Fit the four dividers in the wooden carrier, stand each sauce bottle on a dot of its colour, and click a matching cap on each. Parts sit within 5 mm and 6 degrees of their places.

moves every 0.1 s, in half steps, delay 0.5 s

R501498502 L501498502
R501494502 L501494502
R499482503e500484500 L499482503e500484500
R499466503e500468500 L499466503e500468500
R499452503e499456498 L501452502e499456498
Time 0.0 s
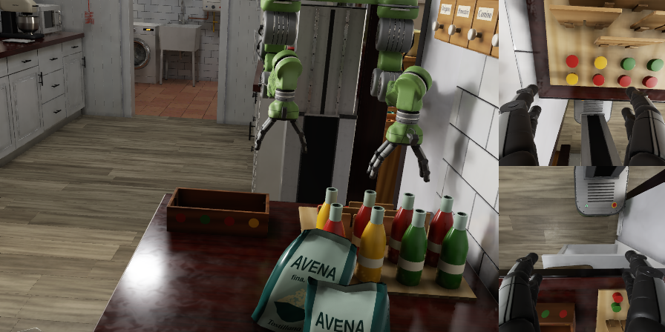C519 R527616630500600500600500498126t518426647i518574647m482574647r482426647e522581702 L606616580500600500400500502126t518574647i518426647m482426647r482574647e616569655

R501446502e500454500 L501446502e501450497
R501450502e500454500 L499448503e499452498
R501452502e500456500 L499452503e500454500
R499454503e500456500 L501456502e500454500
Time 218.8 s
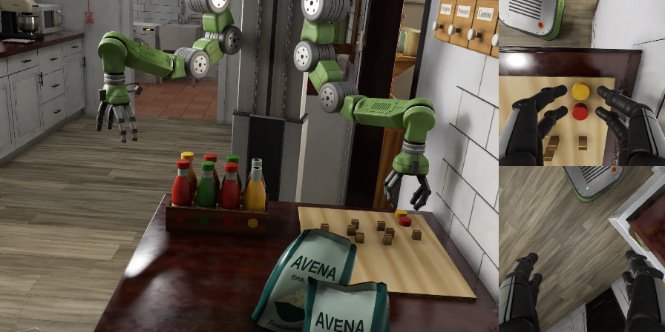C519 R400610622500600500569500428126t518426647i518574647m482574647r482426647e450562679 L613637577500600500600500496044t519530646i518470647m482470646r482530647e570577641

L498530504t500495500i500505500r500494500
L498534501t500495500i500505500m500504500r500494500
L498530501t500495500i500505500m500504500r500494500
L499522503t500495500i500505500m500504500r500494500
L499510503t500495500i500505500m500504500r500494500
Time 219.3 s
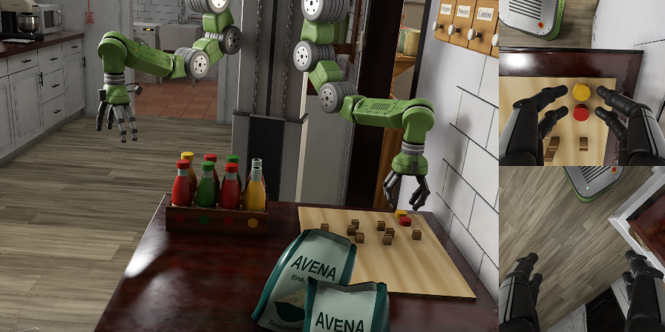C519 R400610622500600500569500428126t518426647i518574647m482574647r482426647e450562679 L613638578500600500600500496039t519527646i518472647m482472646r482528647e570577641

Lt500495500i500505500m500504500r500495500
Lt500495500i500505500m500504500r500495500
Lt500495500i500505500m500504500r500494500
Lt500495500i500505500m500504500r500495500
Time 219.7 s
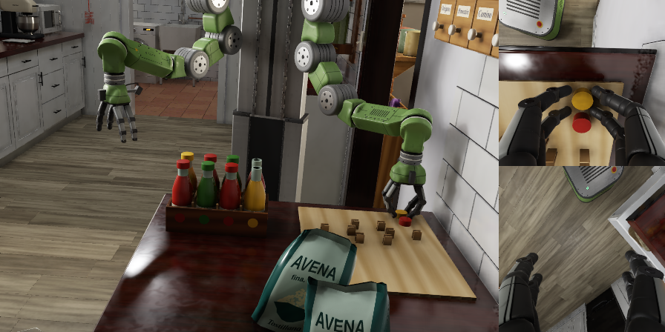C519 R400610622500600500569500428126t518426647i518574647m482574647r482426647e450562679 L613644578500600500600500496027t519521646i518478646m482477646r482521647e570579642

Lt500495500i500505500m500504500r500495500
Lt499500500i500500499m500504500r500499500
Lt500499499i500502499m500501499r500498499
L499500503t500496498i500506498m500504498r500494498
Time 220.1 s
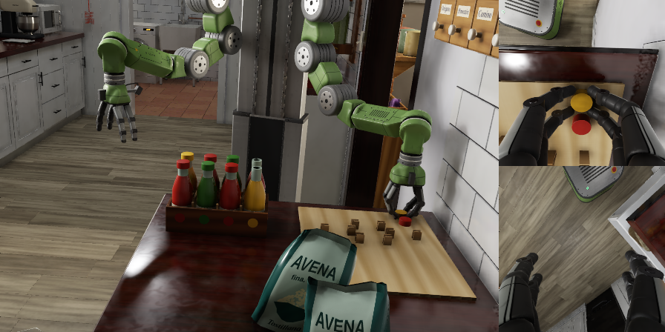C519 R400610622500600500569500428126t518426647i518574647m482574647r482426647e450562679 L613645578500600500600500496015t519515646i518484647m482482646r482515647e570579642

L499488503m500503499
L497474502r500495498
L483456496t500497499
L464446492i500505499m500504499
L438444484
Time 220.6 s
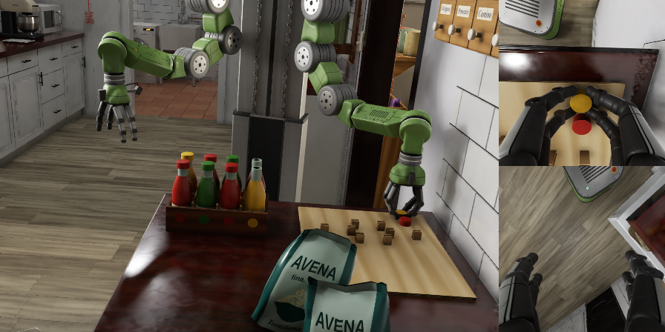C519 R400610622500600500569500428126t518426647i518574647m482574647r482426647e449562679 L613645578500600500600500496011t519512647i518485646m482484646r482513647e570579642

L418450478
L409452475
L408452473
L406454474
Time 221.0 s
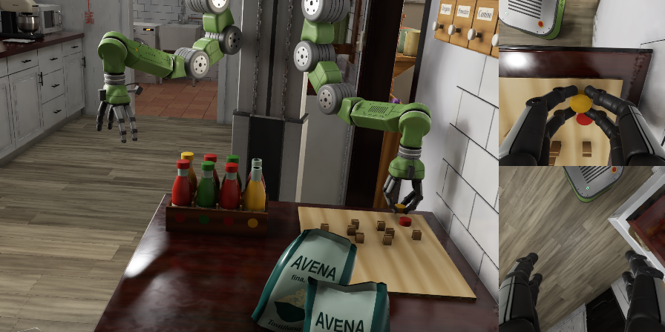C519 R400610622500600500569500428126t518426647i518574647m482574647r482426647e450562679 L610639577500600500600500496009t519511646i518486647m482484646r482512646e569578642

L406452474
L406452474
L408452473
L406452474
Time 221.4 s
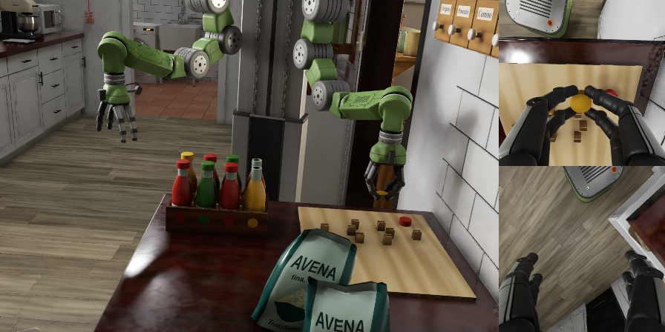C519 R400610622500600500569500428126t518426647i518574647m482574647r482426647e450562679 L593628572501600500600499496009t519511646i518486647m482485646r482512646e564576643

L406452474
L407452476
L408452473
L408452473
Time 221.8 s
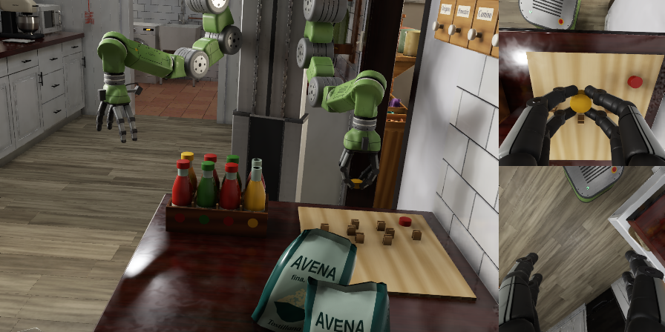C519 R400610622500600500569500428126t518426647i518574647m482574647r482426647e450562679 L573618566501600500600499496009t519511646i518486647m482485646r482512646e560574641

L406454474
L406458474r500497499
L403462473
L400470473
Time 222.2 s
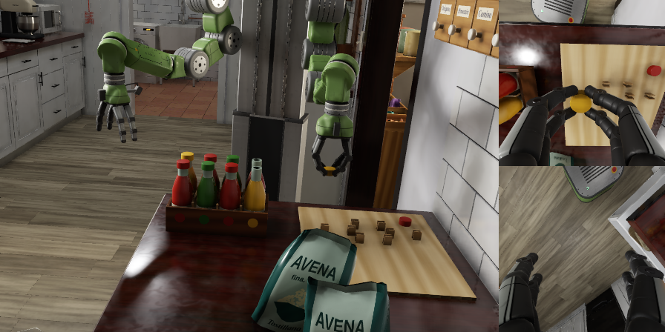C519 R399610622500600500569500428126t518426647i518574647m482574647r482426647e450562679 L553608561501600500600499496009t519511646i518486647m482485646r482512646e555569635

L403478473
L414484476
L429490481
L449496487
